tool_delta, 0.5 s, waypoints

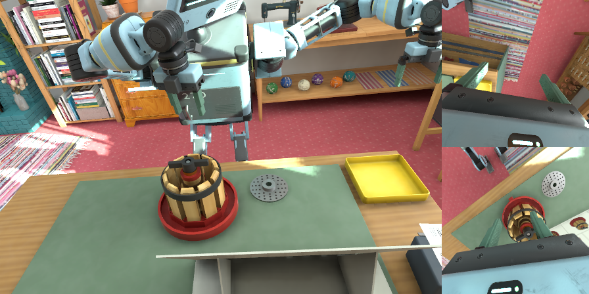R -125 362 652, 8 99 7, 93 -5 -36, 60. L 588 453 854, 0 100 0, 100 0 -6, 110. Base. Camera 644, -7 60 79, 99 12 0

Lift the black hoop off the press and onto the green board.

R405457497489516565500 L500500500 B500500500
